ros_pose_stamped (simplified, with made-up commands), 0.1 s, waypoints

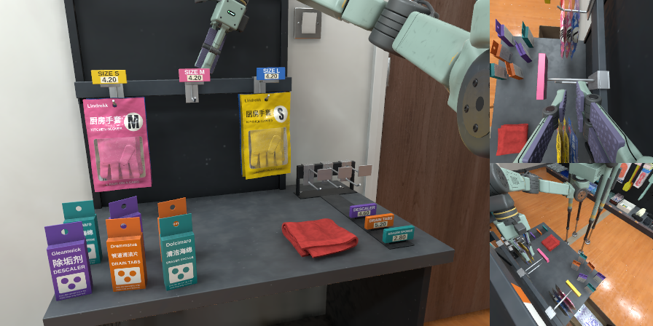R 835 132 1078, 17 40 -90, 98 -19 10, 14. Base. Camera 48 404 1056, 88 -41 -26, -43 -90 -2
pose: {position: {x: 0.8353, y: 0.1322, z: 1.0782}, orientation: {x: -0.745, y: -0.628, z: -0.200, w: 0.100}}
gripper: {position: 0.0140}
base: {forward: 0.0000, left: 0.0000, turn_left: 0.000}

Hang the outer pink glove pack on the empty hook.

pose: {position: {x: 0.8374, y: 0.1431, z: 1.0780}, orientation: {x: -0.746, y: -0.628, z: -0.197, w: 0.103}}
base: {forward: -0.0006, left: 0.0001, turn_left: 0.000}
